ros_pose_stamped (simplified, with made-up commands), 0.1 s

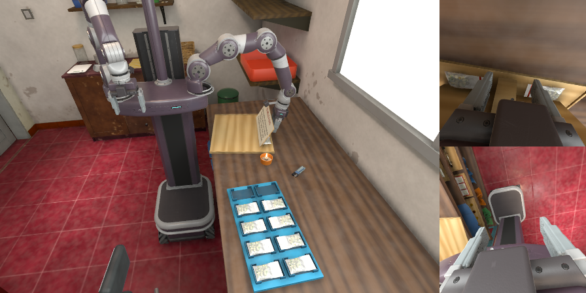R 261 -97 324, 0 0 -100, 0 -100 0, 94. L 64 568 48, -3 -24 -97, 99 -15 0, 70. Base. Camera 1154 197 785, -79 5 -61, 10 99 -4
right_pose: {position: {x: 0.2612, y: -0.0974, z: 0.3237}, orientation: {x: 1.000, y: 0.000, z: 0.000, w: 0.001}}
right_gripper: {position: 0.0940}
left_pose: {position: {x: 0.0642, y: 0.5684, z: 0.0479}, orientation: {x: 0.752, y: 0.647, z: -0.094, w: 0.082}}
left_gripper: {position: 0.0703}
base: {forward: 0.0000, left: 0.0000, turn_left: 0.000}

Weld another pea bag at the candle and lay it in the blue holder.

right_pose: {position: {x: 0.2611, y: -0.0977, z: 0.3237}, orientation: {x: 1.000, y: 0.000, z: 0.000, w: 0.001}}
left_pose: {position: {x: 0.0692, y: 0.5671, z: 0.0479}, orientation: {x: 0.751, y: 0.648, z: -0.094, w: 0.083}}
base: {forward: 0.0001, left: 0.0000, turn_left: 0.000}
